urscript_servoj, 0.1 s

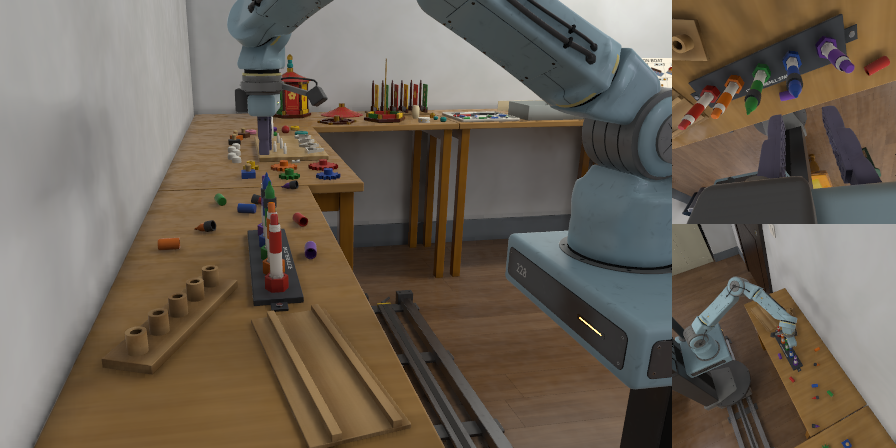R joints -9 55 -67 90 -103 -85 146, 553 -259 191, 0 0 -100, -15 -99 0, 33. Torso joints 493. Base. Camera 589 703 361, -15 -94 -30, -99 16 0
servoj([-0.1547, 0.9582, -1.1623, 1.5667, -1.7958, -1.4762, 2.5500])
rq_move(138)
set_torso([0.493])
set_base([0.000, 0.000, 0.0000])

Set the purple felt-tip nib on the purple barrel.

servoj([-0.1524, 0.9591, -1.1610, 1.5654, -1.7949, -1.4766, 2.5491])
set_base([0.000, -0.003, 0.0000])
